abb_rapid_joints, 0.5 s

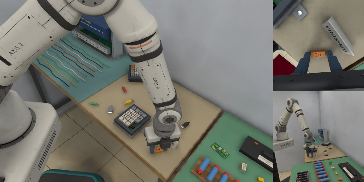R joints 84 45 112 1 22 -102, 110 -484 839, 1 0 -100, 30 -95 0, 42. Torso joints 566. Base. Camera -259 -408 1479, 72 3 -69, 9 -100 4
MoveAbsJ [84.2,45.4,112.3,0.9,22.4,-102.3], vmax, fine, tool0;
g_MoveTo 41.7;
Set_torso [566.3];
Set_base [0.0,0.0,0.0];

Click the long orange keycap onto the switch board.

MoveAbsJ [84.0,43.0,113.1,0.8,24.0,-103.1], vmax, fine, tool0;
g_MoveTo 32.1;
